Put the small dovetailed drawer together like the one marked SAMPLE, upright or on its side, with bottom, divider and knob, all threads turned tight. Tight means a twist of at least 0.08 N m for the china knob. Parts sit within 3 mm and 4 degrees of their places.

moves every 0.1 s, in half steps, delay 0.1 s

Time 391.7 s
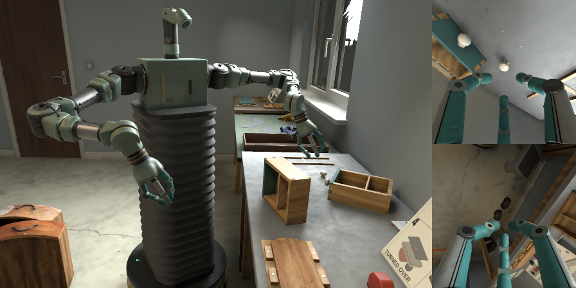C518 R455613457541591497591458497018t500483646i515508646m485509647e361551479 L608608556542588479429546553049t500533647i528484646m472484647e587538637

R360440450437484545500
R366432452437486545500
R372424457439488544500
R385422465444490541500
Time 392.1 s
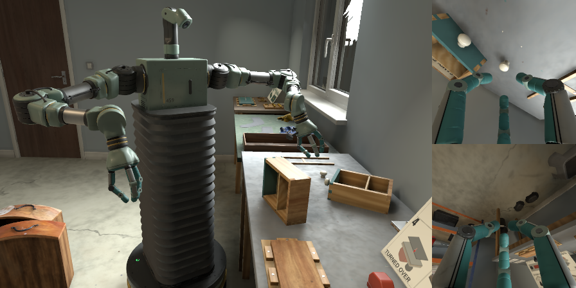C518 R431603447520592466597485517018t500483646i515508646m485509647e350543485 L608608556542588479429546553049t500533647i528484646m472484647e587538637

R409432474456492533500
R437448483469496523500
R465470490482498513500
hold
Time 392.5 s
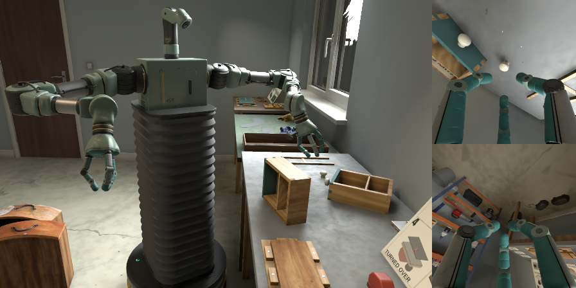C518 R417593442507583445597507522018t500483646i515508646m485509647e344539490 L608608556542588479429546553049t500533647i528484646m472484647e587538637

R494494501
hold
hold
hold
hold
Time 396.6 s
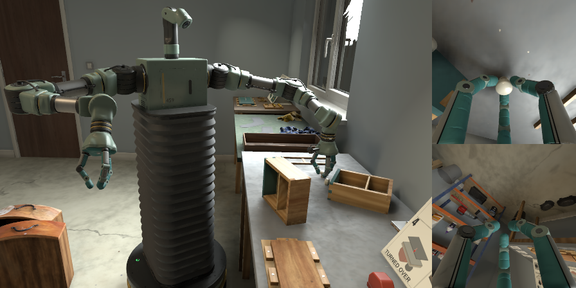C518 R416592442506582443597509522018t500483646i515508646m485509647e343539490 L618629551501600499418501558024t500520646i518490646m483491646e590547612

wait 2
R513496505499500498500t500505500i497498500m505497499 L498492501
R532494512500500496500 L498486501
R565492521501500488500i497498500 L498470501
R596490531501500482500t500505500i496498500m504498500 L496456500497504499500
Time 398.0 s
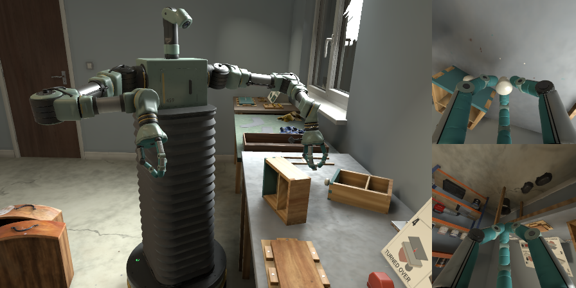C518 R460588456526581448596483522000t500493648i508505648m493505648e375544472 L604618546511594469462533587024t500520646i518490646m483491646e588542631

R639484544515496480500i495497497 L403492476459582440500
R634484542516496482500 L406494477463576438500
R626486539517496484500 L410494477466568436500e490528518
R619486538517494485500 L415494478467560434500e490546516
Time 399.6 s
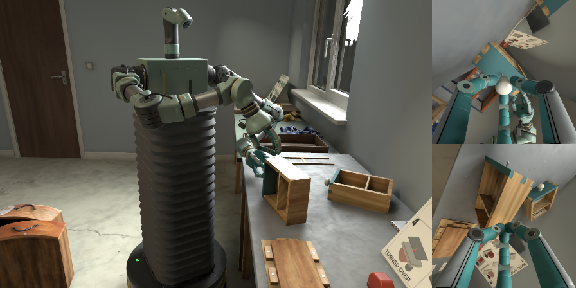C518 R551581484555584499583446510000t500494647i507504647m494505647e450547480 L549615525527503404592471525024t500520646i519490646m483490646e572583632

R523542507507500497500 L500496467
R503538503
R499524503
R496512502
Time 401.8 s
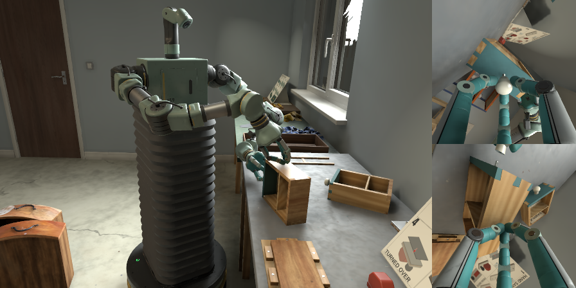C518 R558590486556583505582444507000t500493647i507504647m493505647e455553485 L549615518526500404591466525024t500520646i518490646m483491646e571586627

R496516502m505497498
R496518502
R498518501t500508495i488492492m512492492
Rt500516489i477485481m524485481
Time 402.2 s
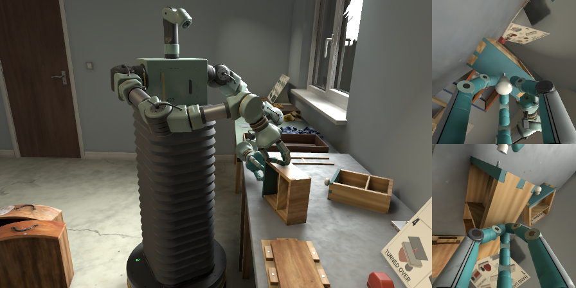C518 R558592486557582504582443507000t500496645i507506647m493506647e455555485 L549614518526500404591466525024t500520646i518490646m483491646e571586627

Rt500522483i469480470m532480469
Rt500520486i471481473m529481473
Rt500521485i470480472m531480471 Li486506494
Ri470480472m531479471
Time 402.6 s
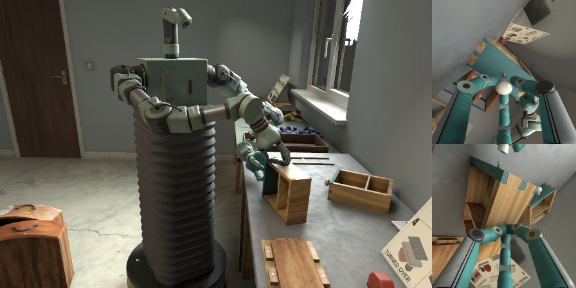C518 R558592486557582505582443507000t500498643i505506646m495506646e455555485 L549614518526500404591466525024t500520646i518490646m483491646e571586627

Rt500522485
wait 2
L499498498
Rt500522485m531478471 L500498496
R498512501 L503498492
L504498489
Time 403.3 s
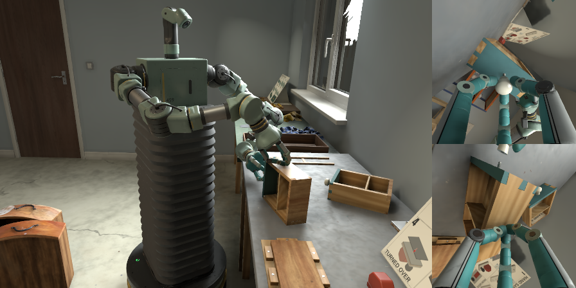C518 R558592486557582505582443507000t500499644i505507646m495507646e455555485 L549614518526500404591466525024t500520646i518490646m483491646e571586627

Ri469479471 L503496488
L502496486499498498500
L502496486
L504498485
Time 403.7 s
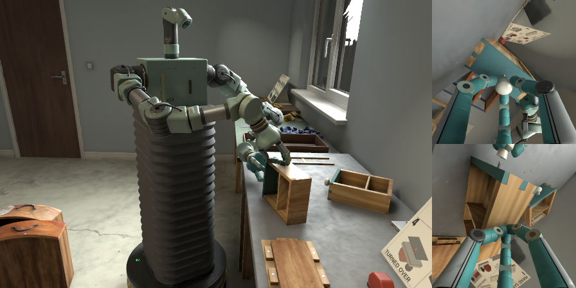C518 R558592486557582505582443507000t500499644i505507646m495507646e455555485 L550614516527500404591466525024t500520646i518490646m483491646e571586626

L504498485500500500500i487508493
L502498486
L501498488
hold
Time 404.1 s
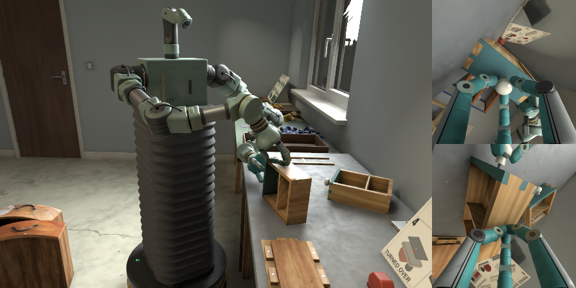C518 R558592486557582505582443507000t500499644i505507646m495507646e455555485 L551614514527500404590466526024t500520646i518490646m483491646e571587624

hold
hold
L497496499511500457500
L497496499522500415500e515486480
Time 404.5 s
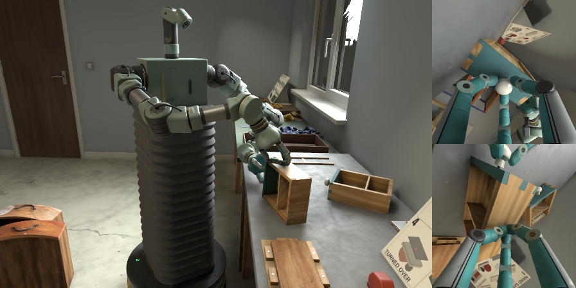C518 R558592486557582504582443507000t500499644i505507646m495507646e455555485 L551615513527500404590465525024t500520646i518490646m483491646e571587623

L497498499532500379500
L497498499535500370500
L497498499535500365500
L497498499537500364500e517480470
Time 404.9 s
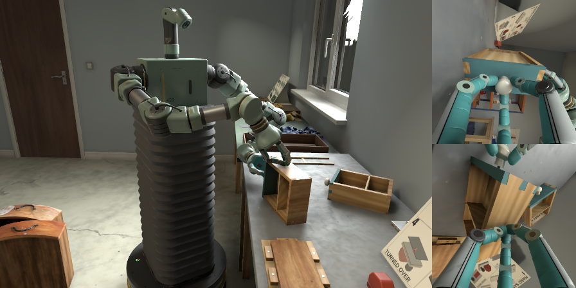C518 R558592486557582505582443507000t500499644i505507646m495507646e455555485 L551615513527500404551415514024t500520646i519490646m483491646e573585620

L500498500537500364500
L500498500537500364500
L500498500537500364500
L500500500537500364500e514482469
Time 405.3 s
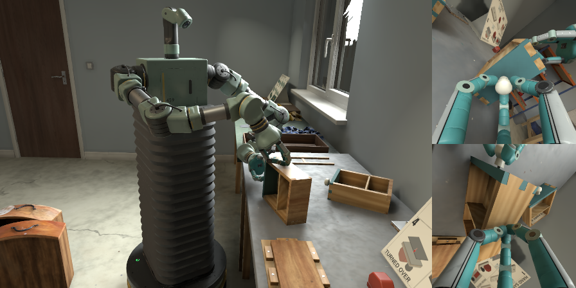C518 R558592486557582504582443507000t500499644i505507646m495507646e455555485 L551615513527500404477403494024t500520646i518490646m483490646e576582616

L500498500536500362500
L500498500536500362500
L500498500537500364500e511480466
L500498500537500364500
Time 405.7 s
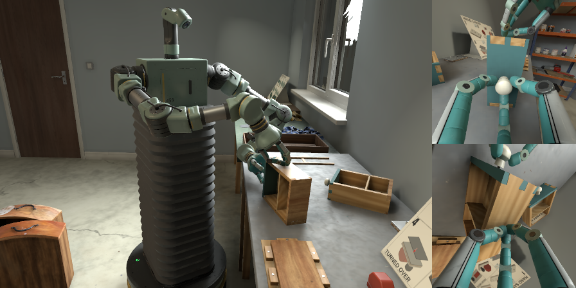C518 R558592486557582505582443507000t500499644i505507646m495507646e455555485 L551615513527500404417450477024t500520646i518490646m483491646e578579612

L500498500537500364500
L500498500537500364500e510480465
L500498500535500365500
L500496500534500372500
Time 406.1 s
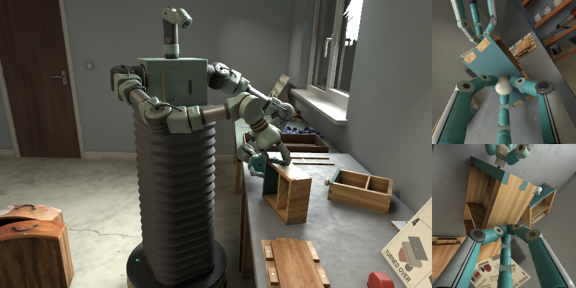C518 R558592486557582504582443507000t500499644i505507646m495507646e455555485 L551615513527500404410536475024t500520646i518490646m483491646e581575605

L500496500525500407500
L500496500513500448500
hold
hold
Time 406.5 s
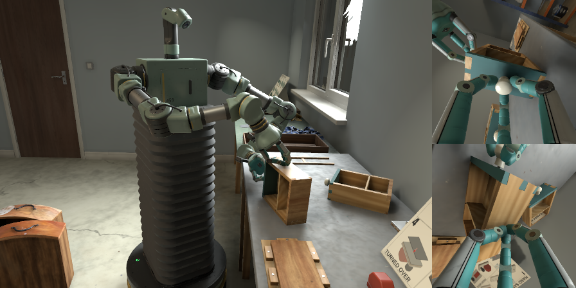C518 R558592486557582505582443507000t500499644i505507646m495507646e455555485 L552615513527500404432571481024t500520646i518490646m483491646e581573603

L498498501
hold
Lt500495498i493504497m507503497
L497496499t500501500i499500500m501500500
L497494499495500522500t500502500i501499500m499499500
L497496499483500563500t500503500i502499500m498499500e498506510
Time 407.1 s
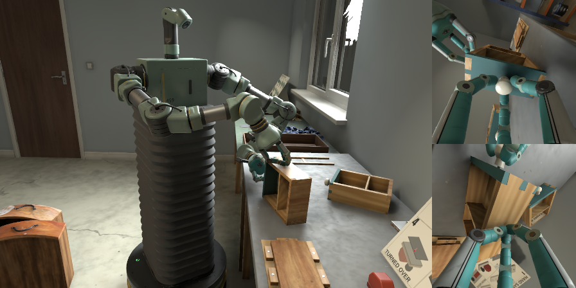C518 R558592486557582504582443507000t500499644i505507646m495507646e455555485 L552615513527500404432571481026t500522646i519490646m482490647e581573603

L497496499473500603500t500503500i503498500m497498500
L497498499467500625500
L498498501466500632500t500501500i502499500
L498498501464500633500m498499500e491518528
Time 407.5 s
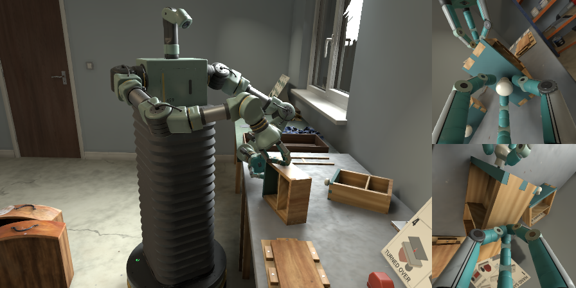C518 R558592486557582505582443507000t500499644i505507646m495507646e455555485 L551614513527500404404512473033t500525646i522488646m479488647e580576607

L498498501463500634500t500501500i501499500
L498498501463500636500
L500500500463500636500m499499500
L500498500463500636500e489516525
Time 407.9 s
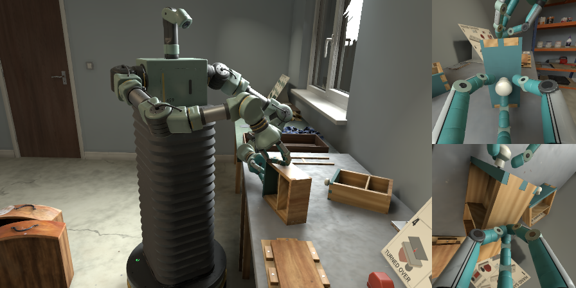C518 R558592486557582505582443507000t500499644i505507646m495507646e455555485 L551614513527500404425437479036t500526646i523487646m477487647e578579612

L500498500463500636500
L498498501463500636500
L498498501463500636500
L498498501463500636500e486518522
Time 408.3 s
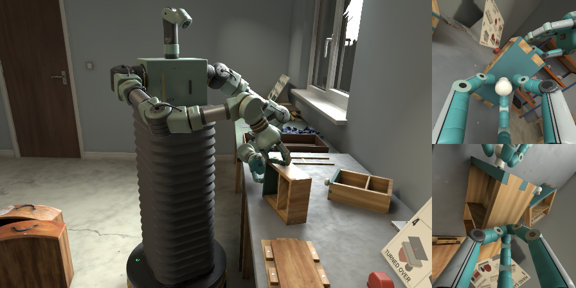C518 R558592486557582505582443507000t500499644i505507646m495507646e455555485 L551615513527500404491400497036t500526646i523487647m477487647e576582617

L498498501463500636500
L498498501463500634500
L498498501464500633500
L498498501465500635500e485518520
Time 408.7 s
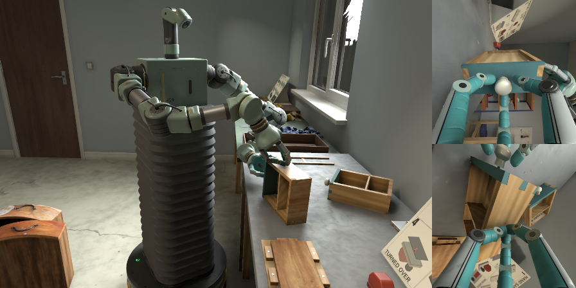C518 R558592486557582505582443507000t500499644i505507646m495507646e455555485 L551615513527500404562423518036t500526646i523487647m477487647e573585621

L498498501470500613500
L497498499481500573500
hold
hold
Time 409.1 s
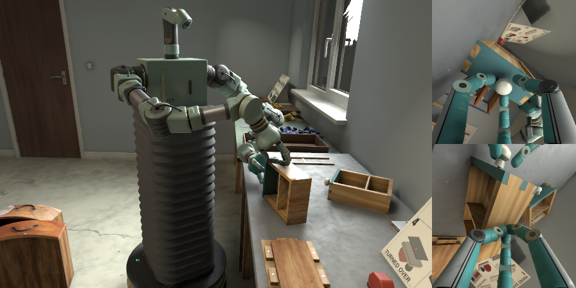C518 R558592486557582505582443507000t500499644i505507646m495507646e455555485 L551615513527500404590465525036t500526646i523487647m477487647e572587623

hold
L500498500
Lt500497500i497502500m504502500
Lt500496500i496502500m505503500
Li496502500
Lt500496500i496502500m504502499
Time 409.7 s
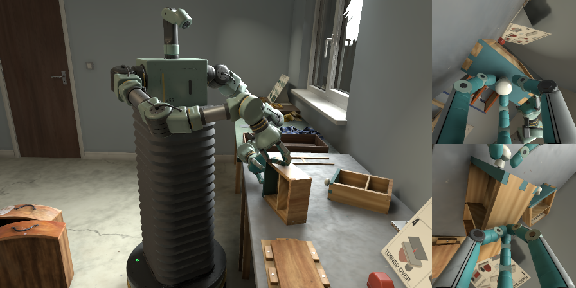C518 R558592486557582505582443507000t500499644i505507646m495507646e455555485 L551615513527500404590466525032t500524646i521488647m479488647e571587623

Lt500499500i498501499
Lt500496499i494504497m507504497
L498498501501500493500t500494497i490506495m510506495
L498498501511500457500
L498498501522500415500i491505496m509505496
